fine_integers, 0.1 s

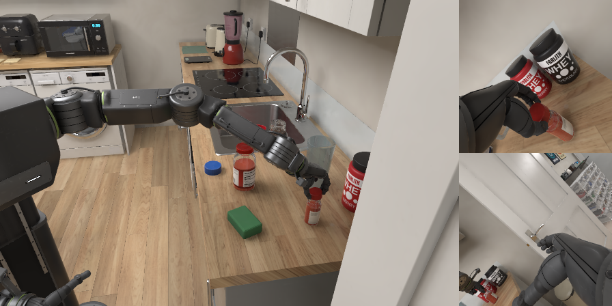R 444 -18 141, 31 95 0, 95 -31 0, 81, tips 13 -15 101, 17 94 101, 4 95 102, -11 95 99, -24 93 82. L 651 556 113, 8 15 -99, -50 -85 -17, 32, tips 13 -17 104, 20 -61 105, 5 -63 105, -9 -36 47, -18 -35 43. Camera 875 -180 680, -50 70 -51, 81 58 0
44421,-1770,14088,-14387,-10440,-14381,8060,1292,-1518,10086,1731,9407,10108,362,9504,10207,-1073,9520,9927,-2399,9313,8213,65076,55611,11259,-28766,7736,-551,3190,1254,-1727,10431,1987,-6094,10529,486,-6260,10540,-896,-3621,4689,-1843,-3519,4259

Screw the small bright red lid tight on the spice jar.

44441,-1745,14079,-14384,-10444,-14379,8060,1259,-1601,10063,1733,9444,10088,360,9504,10203,-1087,9565,9912,-2359,9270,8251,65215,55685,10651,-30078,8106,-84,1700,1346,-3269,10088,1900,-5366,10397,483,-5437,10325,-914,-3641,4664,-1785,-3443,4338
